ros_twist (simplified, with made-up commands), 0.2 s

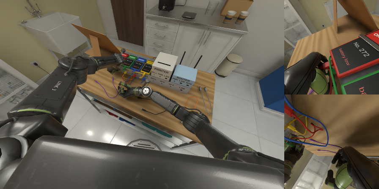R 479 227 91, 21 92 34, 0 35 -94, 10, tips 18 30 107, 18 64 108, 7 44 74, -10 40 66, -22 39 59. L 678 306 27, 25 -8 -96, -24 -97 2, 3, tips 16 -34 107, 19 -58 108, 7 -45 62, -10 -43 56, -22 -41 51. Base. Head 7 57. Camera 93 11 603, 54 7 -84, 12 -99 0

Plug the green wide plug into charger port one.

right_twist: {linear: {x: -0.002, y: 0.000, z: 0.001}, angular: {x: 0.00, y: 0.00, z: 0.00}}
right_gripper: {position: 0.010}
right_thumb: {thumb_x: 0.000, thumb_y: 0.000, thumb_z: 0.000}
right_index: {index_x: 0.000, index_y: 0.000, index_z: 0.000}
right_middle: {middle_x: 0.000, middle_y: 0.000, middle_z: 0.000}
right_ring: {ring_x: 0.000, ring_y: 0.000, ring_z: 0.000}
right_little: {little_x: 0.000, little_y: 0.000, little_z: 0.000}
left_twist: {linear: {x: 0.011, y: -0.004, z: 0.003}, angular: {x: -0.04, y: -0.12, z: 0.09}}
left_gripper: {position: 0.000}
left_thumb: {thumb_x: 0.000, thumb_y: 0.000, thumb_z: 0.000}
left_index: {index_x: 0.000, index_y: 0.000, index_z: 0.000}
left_middle: {middle_x: 0.000, middle_y: 0.000, middle_z: 0.000}
left_ring: {ring_x: 0.000, ring_y: 0.000, ring_z: 0.000}
left_little: {little_x: 0.000, little_y: 0.000, little_z: 0.000}
cmd_vel: {linear: {x: 0.000, y: 0.000}, angular: {z: 0.00}}
head: {pan: 0.00, tilt: 0.00}
